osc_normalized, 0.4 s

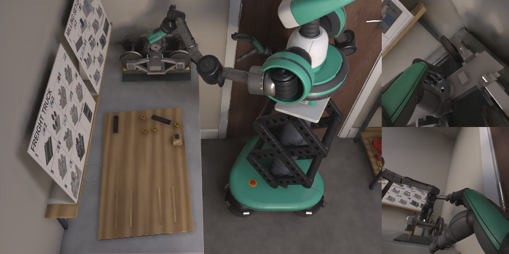R 364 -97 90, 70 69 -15, 29 -9 95, 96, tips 15 -12 123, 21 106 124, 4 106 125, -13 107 122, -28 104 102. L 695 99 96, -2 2 -100, -86 -51 0, 45, tips 15 -17 125, 20 -77 126, 4 -77 126, -13 -77 122, -28 -72 109. Base. Camera -150 1215 1299, 31 -52 -79, -87 -50 -1

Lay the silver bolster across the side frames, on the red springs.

[0.000, 0.000, 0.000, 0.000, 0.000, 0.000, -1.00, 0.000, 0.000, 0.000, 0.000, 0.000, 0.000, 0.000, 0.000, 0.000, 0.000, 0.000, 0.000, 0.000, 0.000, 0.000, 0.000, 0.000, 0.000, 0.000, 0.000, 0.000, -0.11, 0.003, 0.084, 0.010, 0.001, -0.062, 0.004, -0.001, -0.051, 0.003, -0.001, -0.037, 0.003, -0.002, -0.027, 0.000, 0.000, 0.000, 0.000]
